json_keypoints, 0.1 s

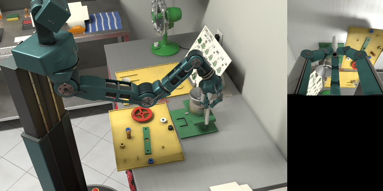R 592 304 333, 0 -1 -100, -98 -21 0, 12, tips 0 -14 151, 11 6 152, -13 8 152. Base. Camera 889 -826 1356, -37 67 -64, 89 45 -4
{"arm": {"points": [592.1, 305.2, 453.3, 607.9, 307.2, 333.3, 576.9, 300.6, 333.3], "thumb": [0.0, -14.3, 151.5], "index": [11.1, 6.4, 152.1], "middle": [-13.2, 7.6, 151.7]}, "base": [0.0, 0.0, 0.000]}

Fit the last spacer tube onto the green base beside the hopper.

{"arm": {"points": [575.1, 357.0, 464.9, 585.4, 359.9, 345.0, 566.3, 354.0, 344.8], "thumb": [0.0, 0.3, 143.8], "index": [-7.9, -6.1, 139.1], "middle": [5.3, -3.4, 140.3]}}
